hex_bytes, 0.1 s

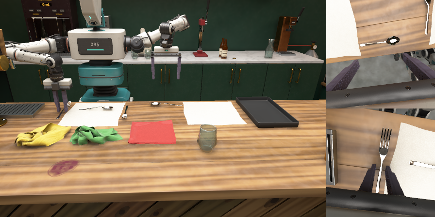R -537 525 1175, 0 100 0, 100 0 4, 28. L 18 380 1306, 0 100 0, -100 0 -3, 128. Base. Camera 1463, 0 40 91, 100 -1 0

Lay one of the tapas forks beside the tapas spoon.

8017FF7F6800800800FFF800800800800800800000800800800
